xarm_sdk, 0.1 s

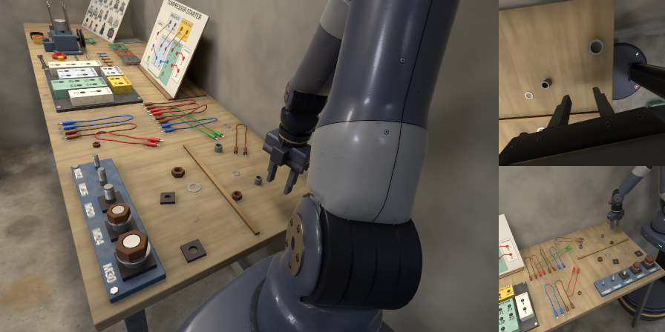R 305 -202 76, 1 0 -100, -100 -9 -2, 43. Base. Camera 14 225 483, 55 -59 -59, -65 -75 15
arm.set_servo_cartesian([304.9, -202.5, 75.6, -179.1, 0.2, -85.1])
arm.set_gripper_position(335)
base.move(0.0, 0.0, 0.0)

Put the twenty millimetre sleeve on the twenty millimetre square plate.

arm.set_servo_cartesian([277.1, -250.9, 69.3, -179.8, -0.6, -83.6])
